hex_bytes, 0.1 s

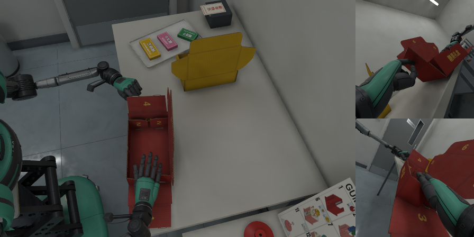R -125 1053 403, -4 84 54, 14 -53 83, 28, tips 49 106 76, 27 143 97, 4 153 102, -18 145 97, -36 123 86. L -164 1004 712, 60 58 -55, -42 82 40, 0, tips 32 -78 94, 31 -114 120, 6 -40 64, -10 -37 58, -22 -38 55. Base. Camera 1842, 0 84 54, 100 0 0

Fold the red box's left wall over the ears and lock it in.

800800800800800800B0281E7F88048008008008008008008008008008008008008047FB802800800800FFF8008008007FB80D805800800800800800800800800800800800800
